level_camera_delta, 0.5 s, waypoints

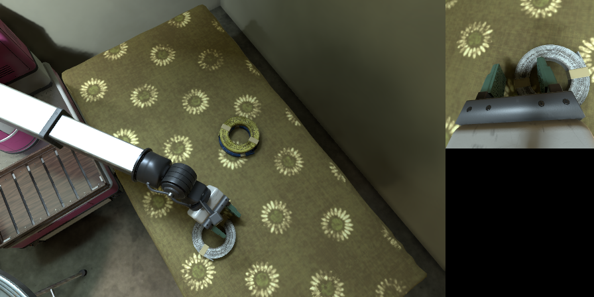R 17 782 65, 65 58 -49, -60 0 -80, 56. Camera 1571, 1 94 33, 100 -1 0

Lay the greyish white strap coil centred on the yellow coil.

R500503499500500500460
